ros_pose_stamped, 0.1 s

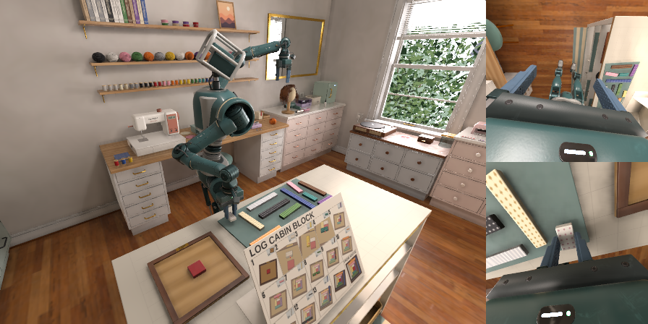R -73 -432 903, 0 1 -100, -99 -16 0, 29. L 513 117 1385, 0 0 -100, 0 -100 0, 110. Base. Camera -339 -1169 1555, 36 82 -45, 91 -41 0
right_pose: {position: {x: -0.0729, y: -0.4321, z: 0.9027}, orientation: {x: -0.761, y: 0.648, z: 0.004, w: 0.001}}
right_gripper: {position: 0.0288}
left_pose: {position: {x: 0.5130, y: 0.1172, z: 1.3853}, orientation: {x: 1.000, y: 0.000, z: 0.001, w: 0.000}}
left_gripper: {position: 0.1100}
base: {forward: 0.0000, left: 0.0000, turn_left: 0.000}

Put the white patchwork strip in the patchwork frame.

right_pose: {position: {x: -0.0865, y: -0.4423, z: 0.9137}, orientation: {x: -0.794, y: 0.607, z: 0.004, w: 0.001}}
right_gripper: {position: 0.0228}
left_pose: {position: {x: 0.5130, y: 0.1170, z: 1.3853}, orientation: {x: 1.000, y: 0.000, z: 0.001, w: 0.000}}
base: {forward: -0.0002, left: 0.0001, turn_left: 0.000}
